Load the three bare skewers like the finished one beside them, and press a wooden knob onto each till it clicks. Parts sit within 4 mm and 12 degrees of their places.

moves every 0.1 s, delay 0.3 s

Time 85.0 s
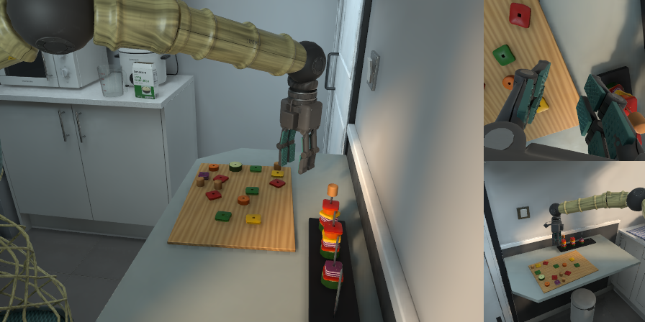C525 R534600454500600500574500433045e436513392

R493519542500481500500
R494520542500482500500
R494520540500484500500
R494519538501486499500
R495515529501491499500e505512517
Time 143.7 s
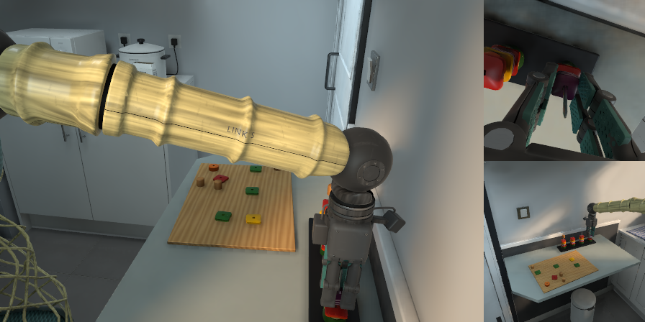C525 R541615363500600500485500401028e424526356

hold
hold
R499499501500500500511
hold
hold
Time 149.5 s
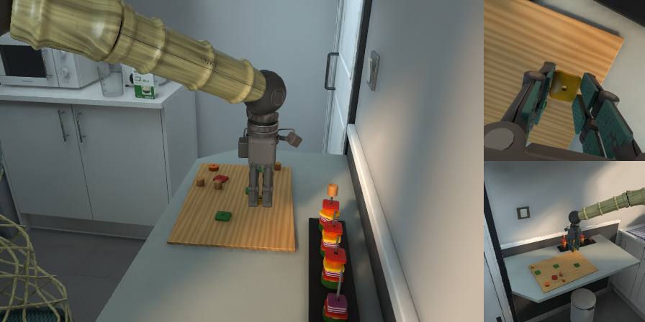C525 R513608428500600500496500400033e421505364

R523489454499503500500e500509493
R524491454e501510495
R524493453500502500500e503511497
R523495453500503500500e504512499
R524496453499502499500e506514501
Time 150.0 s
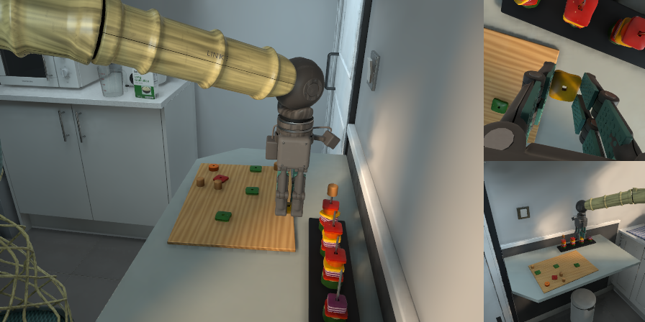C525 R525599405500600500492500400033e419508358

R523497454499502499500e509516504
R522497457499502499500e512516508
R520499461499502499500e512517510
R515499471e510514509
R509499483e507509506
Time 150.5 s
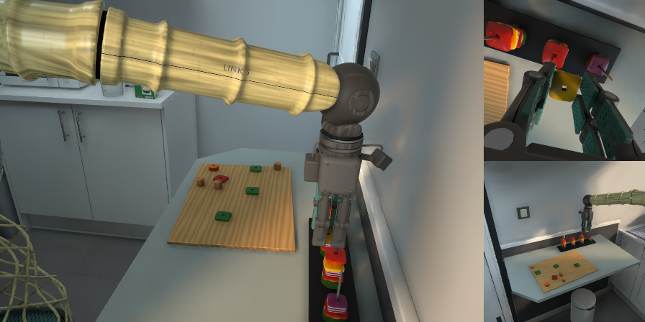C525 R539596376499600501487501401033e423516358

R504499494
hold
hold
hold
R495499501
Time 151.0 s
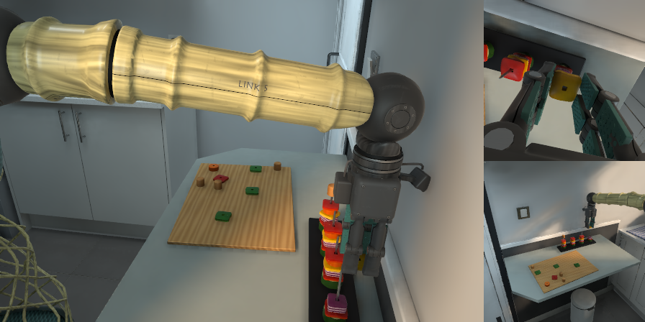C525 R546596362500600501485501401033e427523362

R491500502
R488500503
R488500503
R490502502
R494504502
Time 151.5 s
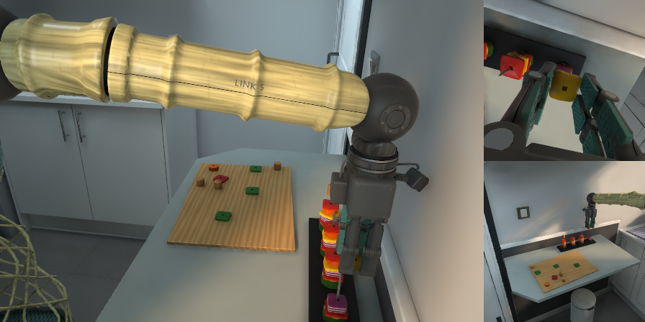C525 R545596363500600500485500401033e425521360

R498505501
R499507501
R500510501
R500514501
R499523500
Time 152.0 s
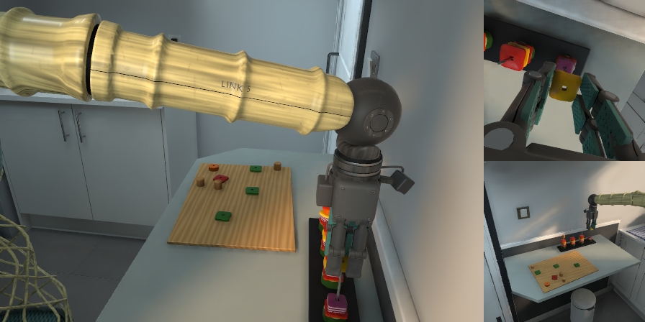C525 R541598363500600500486500401033e422519356

R499531501e503515498
R499527501e503514498
R500516500
R500508500
R499505501
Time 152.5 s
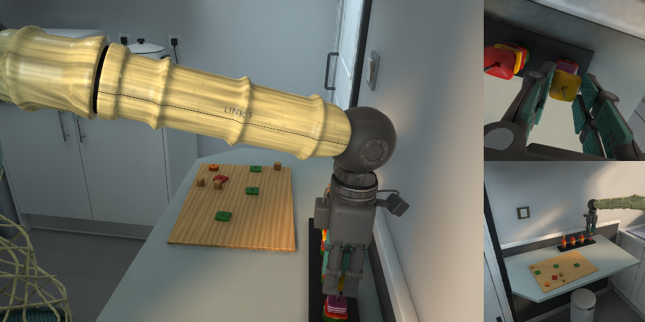C525 R541609363500600500486500401033e424524356

hold
hold
hold
R499499501
hold
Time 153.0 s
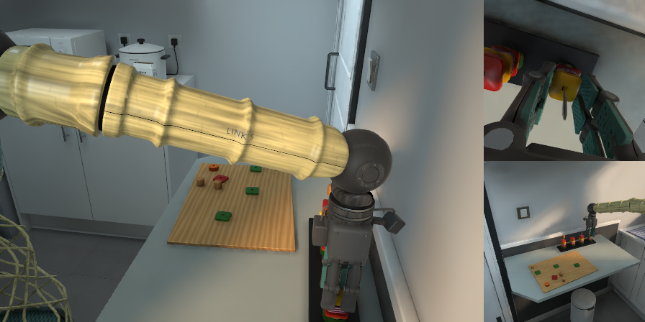C525 R541615363500600500486500401033e424527356

hold
R500499501500500500512
hold
hold
hold
R499499500
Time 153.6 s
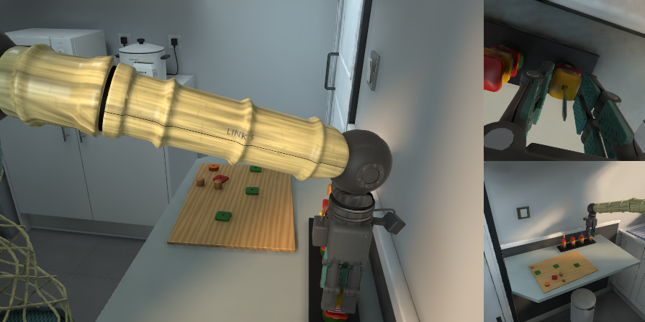C525 R541615363500600500486500401044e424527356

hold
hold
hold
R499493501
R499484501
R499470501
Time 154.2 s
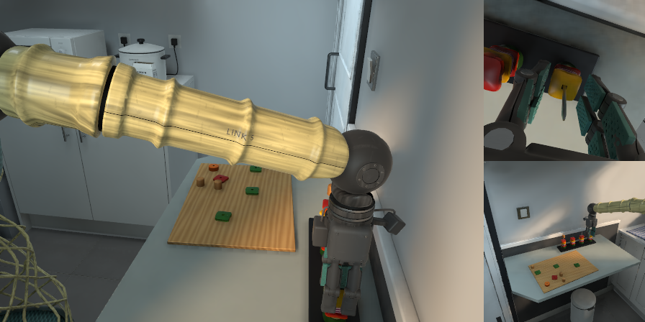C525 R541615363500600500486500401045e424527356

R499459503500500500493
R496456511e493481499
R491459520e491479497
R486469531e490478497
R483479541e491478499
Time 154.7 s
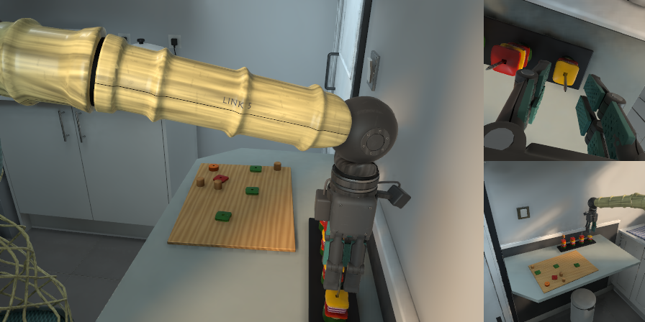C525 R540601364500600500485500401039e423521356

R480489547e492481500
R479496549e494485501
R479502548500500501500e497488504
R479505548e499489506
R480507549e500491507
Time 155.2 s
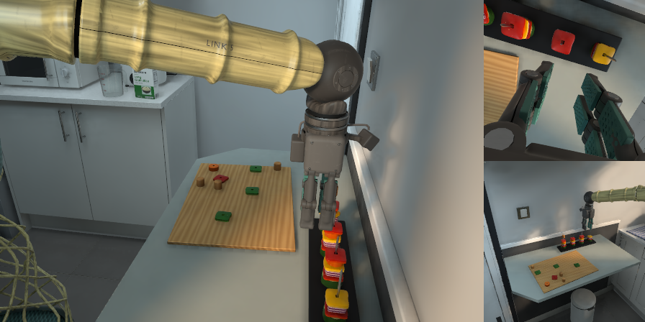C525 R532589384501600500485500401038e417509354

R480508549e502492509
R479511549e503493511
R479512548e504493513
R480511547e506494515
R480511548e507494516
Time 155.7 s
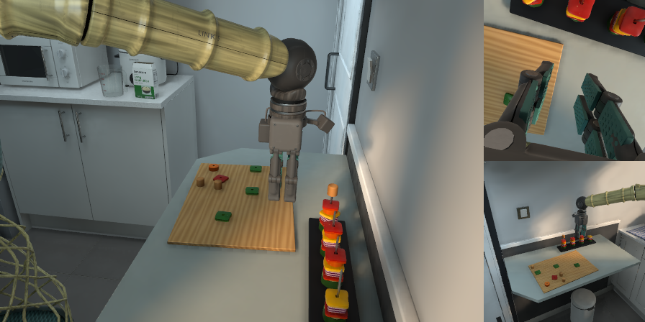C525 R520592410500600500485500401038e417503358

R479512548e508495518
R479513547e508495520
R480514546e509496522
R480514547e510497523
R480513547e510497525
